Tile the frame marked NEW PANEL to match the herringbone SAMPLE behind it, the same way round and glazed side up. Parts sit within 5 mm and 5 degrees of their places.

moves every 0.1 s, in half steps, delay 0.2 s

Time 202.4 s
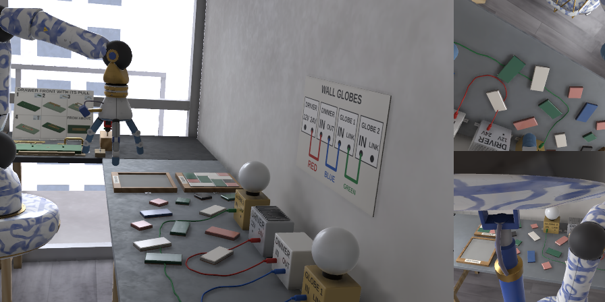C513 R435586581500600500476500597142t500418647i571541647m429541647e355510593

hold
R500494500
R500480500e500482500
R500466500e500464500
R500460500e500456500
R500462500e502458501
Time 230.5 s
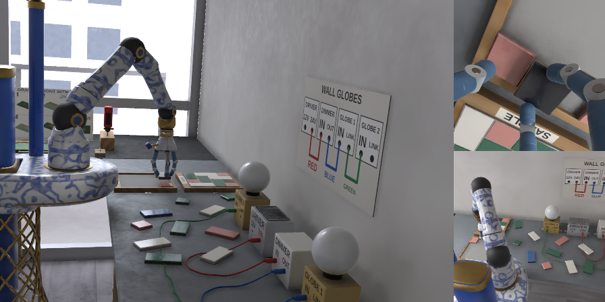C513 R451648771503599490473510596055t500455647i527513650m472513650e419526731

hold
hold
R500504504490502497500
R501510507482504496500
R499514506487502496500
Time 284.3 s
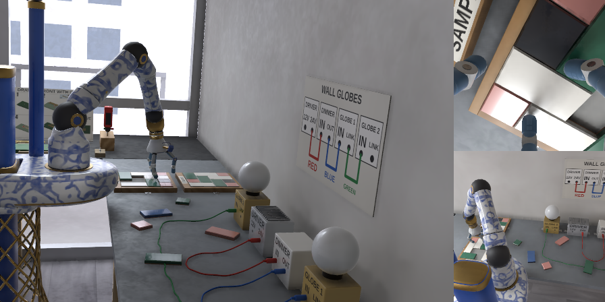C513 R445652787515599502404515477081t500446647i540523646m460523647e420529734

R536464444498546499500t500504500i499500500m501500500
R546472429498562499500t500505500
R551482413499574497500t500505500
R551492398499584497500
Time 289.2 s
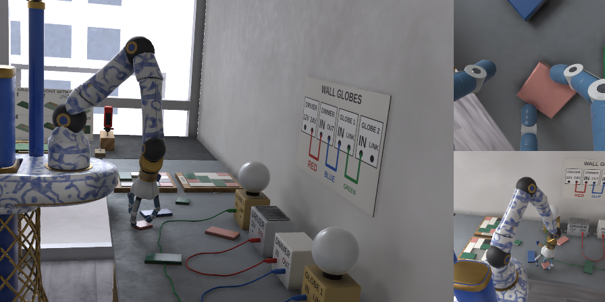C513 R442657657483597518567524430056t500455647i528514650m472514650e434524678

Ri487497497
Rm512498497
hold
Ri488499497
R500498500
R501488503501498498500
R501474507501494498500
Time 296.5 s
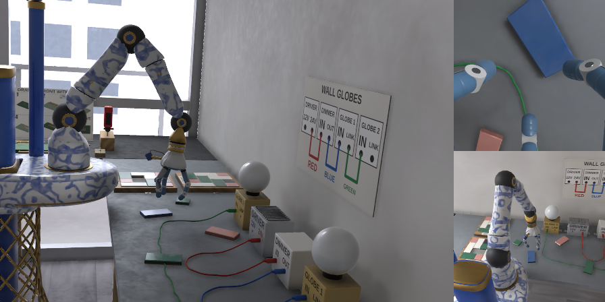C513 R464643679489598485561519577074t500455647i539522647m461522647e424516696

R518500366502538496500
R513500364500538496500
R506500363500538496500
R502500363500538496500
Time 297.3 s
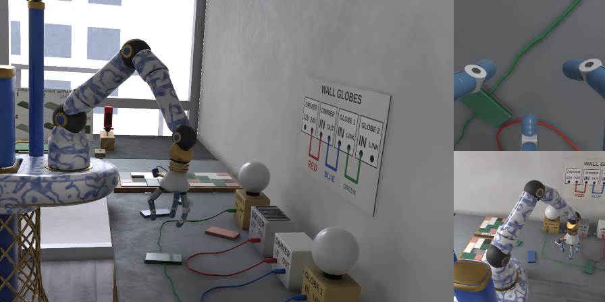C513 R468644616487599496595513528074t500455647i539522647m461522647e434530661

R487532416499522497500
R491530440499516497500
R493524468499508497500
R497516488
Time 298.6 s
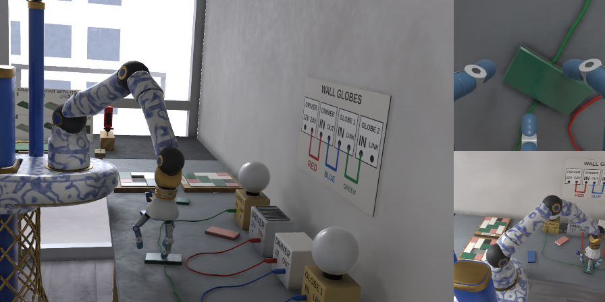C513 R464655592490599499599510506074t500455647i539522647m461522647e436543646

hold
R500502500
hold
hold
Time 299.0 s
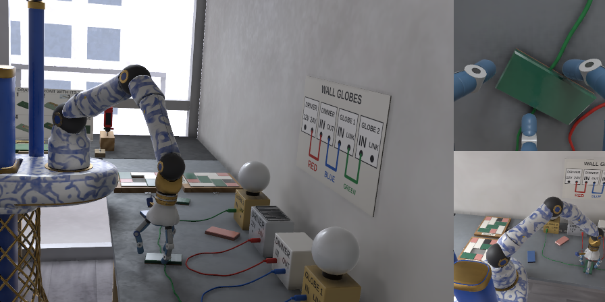C513 R465658592490599499599511505074t500455647i539522647m461522647e437544645

Ri492496500m508496500
Ri493496503m507496503
Ri493496503m507496503
Ri492495501m508495501
Ri489494499m511494499
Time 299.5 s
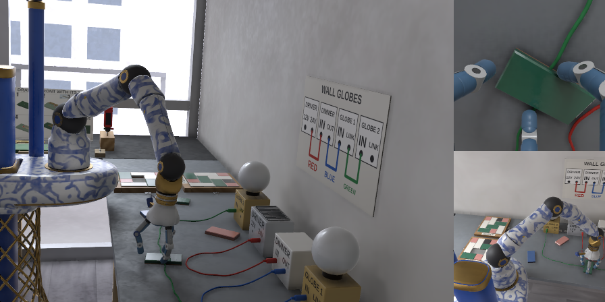C513 R465658592490599499599510505065t500455647i533519649m467519649e437544645

Ri489493499m511493499
Ri489494499m511494499
Ri487495498m513495498
hold
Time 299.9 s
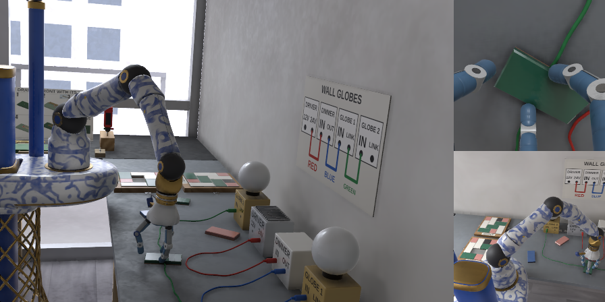C513 R465657592490599499599510505056t500455647i528514650m472514650e437544645

Ri487497497m512497497
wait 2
R498490504
R498476508499498502500
R501460525500492500500
R504450546500486500500
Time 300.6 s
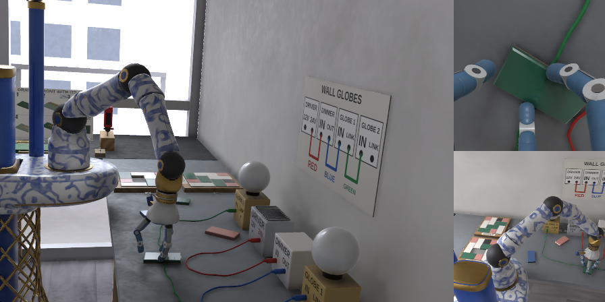C513 R465655593489599499599511506054t500455647i527513651m472512651e436542647

R504450575500480500500
R504458597500474500500
R502474619502470501500
R498488632501466503500
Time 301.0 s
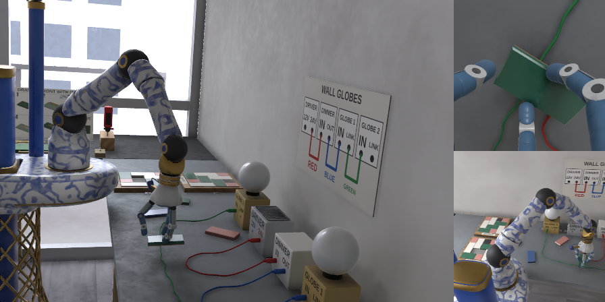C513 R466645608490600497597510520054t500455647i527513651m472512651e433530657

R496496638501462503500
R493498639502462501500
R488500639502462501500e481468571
R487500638502462501500
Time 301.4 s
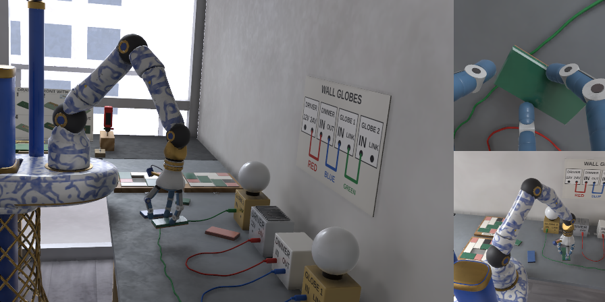C513 R466644633491599495590511543054t500455647i527512651m472512651e430522669

R482498638502462501500
R479498636502462501500
R475498635502462501500
R473498634502462501500
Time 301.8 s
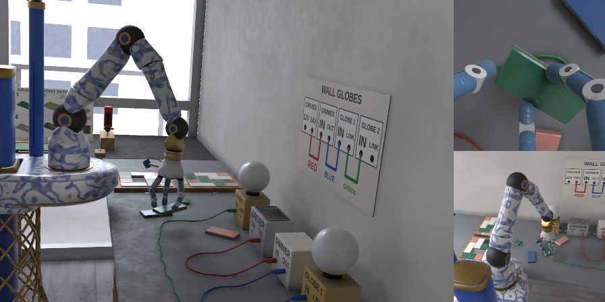C513 R463644667493599492571510569054t500455647i527512651m472512651e424515687

R467500633502462501500
R465500632502464501500
R462498630501464503500
R459498631502462501500
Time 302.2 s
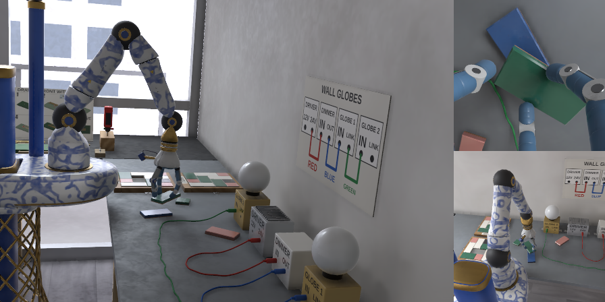C513 R457644693495599491552511585054t500455647i527512651m472512651e419512697

R453500630502462501500
R449500629502462501500
R446500630502462501500
R444498629502462501500
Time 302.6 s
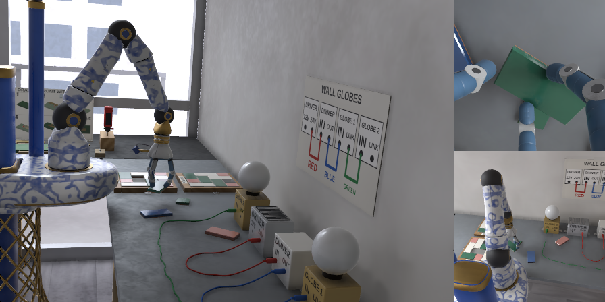C513 R447644725498599489522511597054t500455647i527512651m472512651e412512712

R440500629502462501500e474512558
R438506623502464501500e476518559
R442510612504468502500e481522553
R448512595504472502500
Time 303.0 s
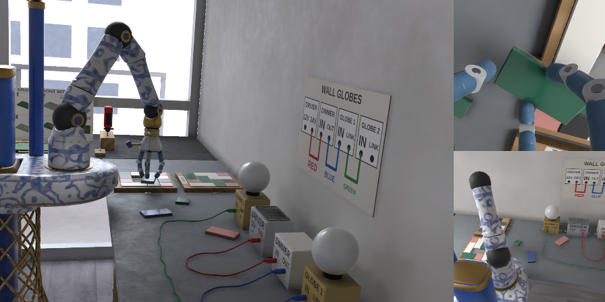C513 R435645753501599489494511599054t500455647i527512651m472512651e406515725

R458514573502478501500
R471514550502484501500
R484512528502490501500
R492508512
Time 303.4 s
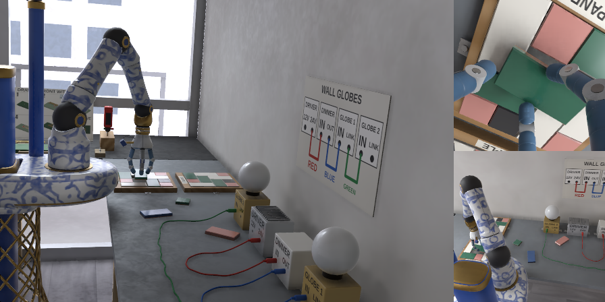C513 R426648770502599489477511597054t500455647i527512651m472512651e404519734

hold
hold
hold
hold
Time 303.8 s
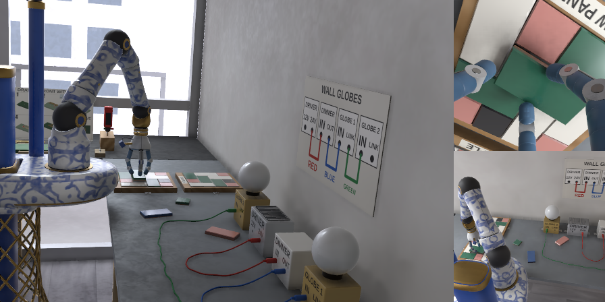C513 R425649772502599490475510596054t500455647i527512651m472512651e404520735

R501502503493500497500
R503508504486500493500
R500514504489500495500
R499518502
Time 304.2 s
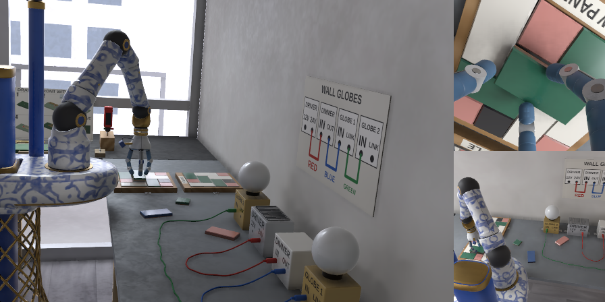C513 R425650772504599485476516596054t500455647i527512651m472512651e403522738

R501514498
R500508500
R500504500
hold
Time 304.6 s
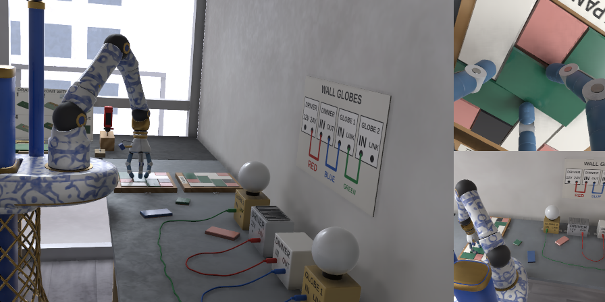C513 R425653772505598483476518595054t500455647i527512651m472512651e403524740

hold
hold
Ri494499499m506499499
R498500499i501500500m501500500
Rt500499500m499501500
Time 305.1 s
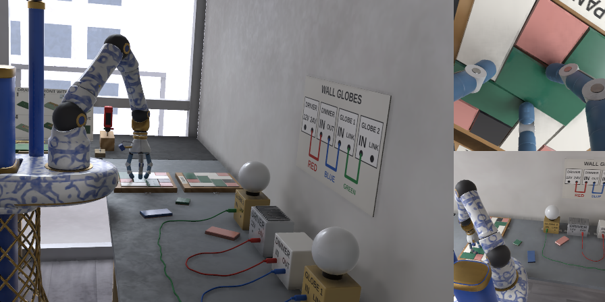C513 R425653772505598483476517595054t500455647i527512651m472512651e403524741

Rt500498500i502501500m498501500
Rt500497500i503502500m497502500
Rt500496500i504502500m496502500
Rt500492500i508506497m492506497
Rt500490500i513511495m488509496
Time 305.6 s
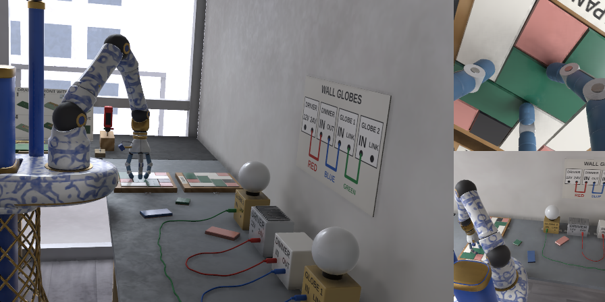C513 R425653772505598483476517595058t500452647i528513650m471513650e403524741

Rt500494500i511510497m490509497
R500498500t500499500i506505499m495505499
R500490500t500495500i506504500m495504500
R500480500t500490500i509505500m492505500
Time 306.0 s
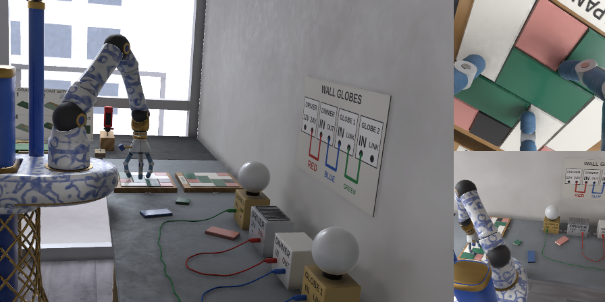C513 R425653772505598483476517595083t500443647i540523647m460522647e403524741

R502462501t500484500i512507500m488508500
R502444501502500501500t500484500i514508500m485509500
R504430502504500502500t500487500i515509499m485509499
R505422503508500502500i515509499m485509499
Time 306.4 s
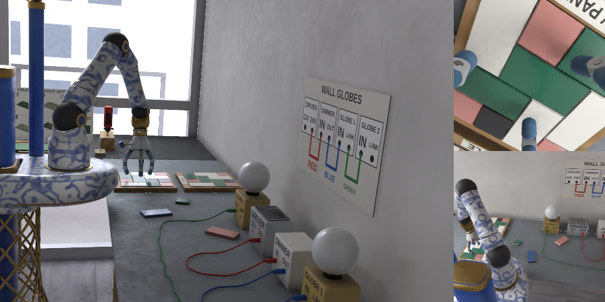C513 R425649772505598483476517595102t500433647i548528647m452527647e402522738

R506416505510500503500t500495499i514508499m486508499
R506418505511500505500t500496500
R509426509513500506500t500498500i504502500
R509438509513500504500
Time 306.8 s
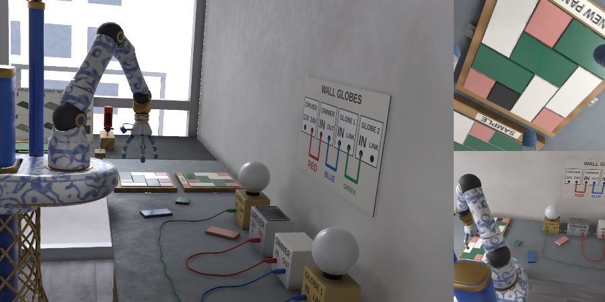C513 R426630773503599490475510596142t500419647i569540646m431540646e398511724

R506456505510500503500
R504472502505500503500
R502488501504500502500
hold
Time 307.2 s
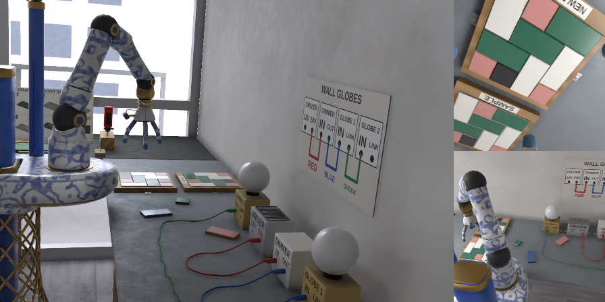C513 R427619774501600498475502597142t500418647i571541646m428541646e396508717

R500500500
hold
hold
hold
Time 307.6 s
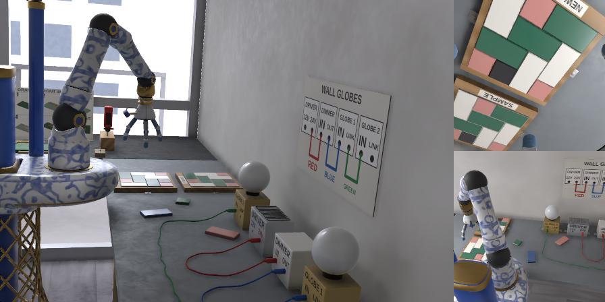C513 R428617775500600500475500597142t500418647i571541646m428541646e396507716

hold
hold
hold
hold
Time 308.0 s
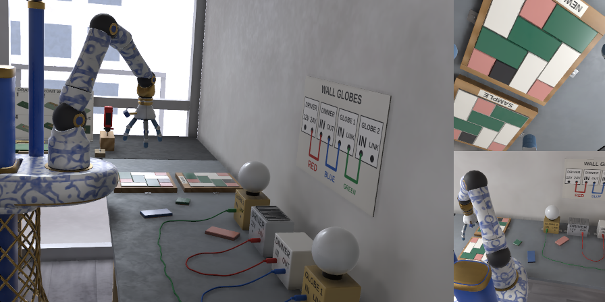C513 R428617775500600500475500597142t500418647i571541646m428541646e396507716

hold
hold
